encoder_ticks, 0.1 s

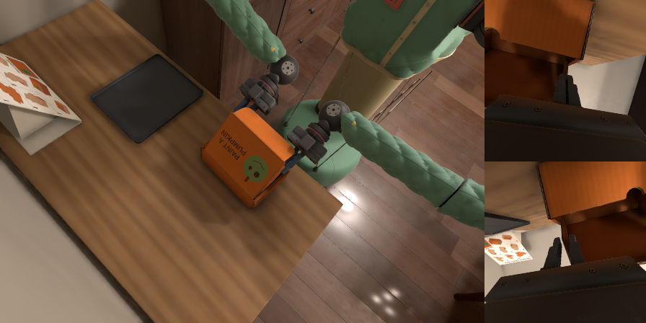R joints 95 45 -125 136 4 -88 117, 672 -165 118, 91 -7 -41, 8 100 2, 16. L joints 81 37 -108 130 3 -88 103, 692 43 114, 91 -5 -41, 6 100 -1, 2. Torso joints 622. Base. Camera 1078 120 866, -38 -21 -90, -67 74 11
3128,2555,623,3594,2089,1043,3377,16,2965,2468,823,3527,2078,1048,3223,2,622,0,0,2048

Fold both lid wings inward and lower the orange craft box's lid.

3139,2586,631,3637,2106,1056,3334,16,2965,2468,823,3528,2079,1048,3224,0,620,0,0,2048
